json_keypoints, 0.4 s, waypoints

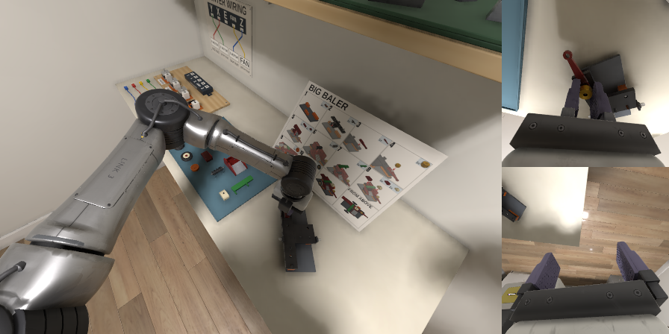R 317 -317 318, 0 0 -100, 0 -100 0, 94. L 486 81 60, 0 0 -100, -2 -100 0, 20. Base. Head 34 54. Camera 221 41 601, 49 33 -81, 55 -83 0
{"right": {"points": [317.1, -317.3, 437.8, 317.1, -260.2, 317.9, 317.0, -374.2, 317.8]}, "left": {"points": [486.2, 81.0, 179.5, 486.1, 61.2, 59.5, 486.8, 100.8, 59.5]}, "base": [0.0, 0.0, 0.000], "head": [0.587, 0.941]}

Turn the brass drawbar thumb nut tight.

{"right": {"points": [317.0, -317.3, 438.1, 317.0, -260.2, 318.1, 317.0, -374.2, 318.0]}, "left": {"points": [486.1, 81.5, 179.4, 478.2, 75.1, 59.4, 494.1, 87.3, 59.4]}, "base": [0.0, -0.1, 0.000]}
